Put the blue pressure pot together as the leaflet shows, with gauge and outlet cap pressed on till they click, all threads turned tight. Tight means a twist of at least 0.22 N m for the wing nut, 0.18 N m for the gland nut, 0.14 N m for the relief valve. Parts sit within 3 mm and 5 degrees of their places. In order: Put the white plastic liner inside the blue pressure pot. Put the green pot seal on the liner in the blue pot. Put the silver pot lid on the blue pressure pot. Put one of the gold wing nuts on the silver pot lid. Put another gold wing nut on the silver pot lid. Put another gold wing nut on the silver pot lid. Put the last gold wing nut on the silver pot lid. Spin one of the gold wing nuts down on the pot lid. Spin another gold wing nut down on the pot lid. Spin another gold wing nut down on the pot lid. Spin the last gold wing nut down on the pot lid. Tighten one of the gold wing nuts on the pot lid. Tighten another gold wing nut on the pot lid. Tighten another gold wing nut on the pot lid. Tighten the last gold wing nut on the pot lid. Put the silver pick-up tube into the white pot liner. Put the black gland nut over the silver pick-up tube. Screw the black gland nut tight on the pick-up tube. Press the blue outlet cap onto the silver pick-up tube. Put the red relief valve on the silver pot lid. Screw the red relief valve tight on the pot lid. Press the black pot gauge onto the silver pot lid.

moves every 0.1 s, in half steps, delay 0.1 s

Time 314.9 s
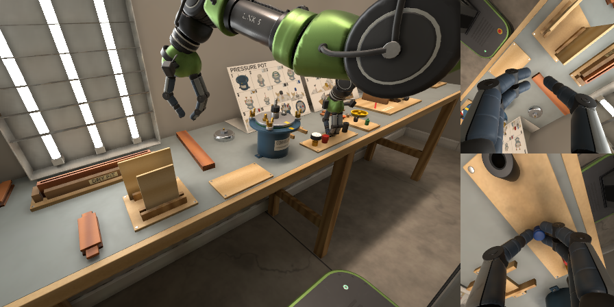C530 R601604457501600493515493401008t500487646i512512648m488512647e642511375 L474550378500600500403500525019t500518645i512482647m488483647e551511313

Rt500513493i500490495m500490495
R500500498t500515493i500489495m500489496
R500488498i500488495
R500468498t500512495
R502442498m500489496
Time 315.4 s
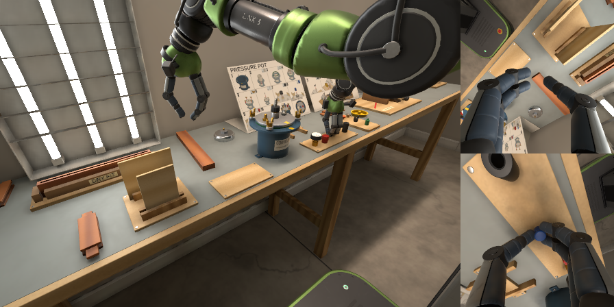C530 R601604457501600493515493401005t500489644i512512647m488512646e642511375 L474550378500600500403500525019t500518645i512482647m488483647e550511313

R500420500
R500398500
R502380498
R502364498
R502358498
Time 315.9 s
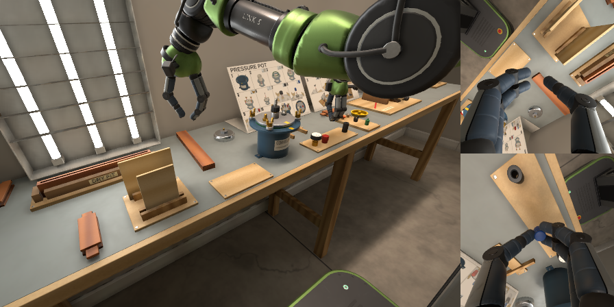C530 R601585457501600494515494401005t500489644i512512646m488511646e645511370 L474550378500600500403500525019t500518645i512482647m488483647e551511313

R494356497
R481358490
R453378479
R420412466
R391448455
